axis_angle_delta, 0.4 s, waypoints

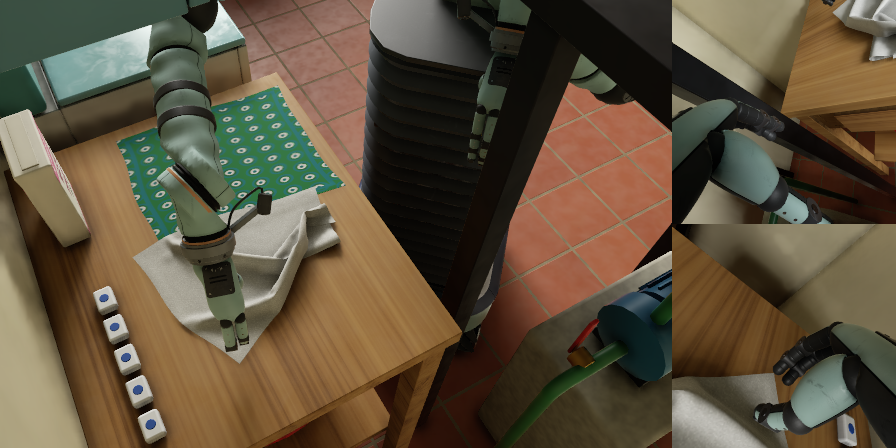R 608 -202 39, 0 0 -100, 88 48 -1, 30, tips 13 18 104, 18 61 105, 3 60 105. L 276 52 144, 0 0 -100, -100 0 0, 81, tips 13 10 103, 18 -89 104, 3 -89 105. Camera 904 21 783, -54 -16 -83, -28 96 0

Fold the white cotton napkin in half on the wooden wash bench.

right position: 0.4 -0.1 -0.3; rotation: -0.36 -0.66 -0.66 0.5; gripper: 3.1; thumb: 0.0 0.0 0.0; index: 0.0 0.0 0.0; middle: 0.0 0.0 0.0
left position: 0.0 0.0 0.0; rotation: -0.94 -0.34 0.03 0.1
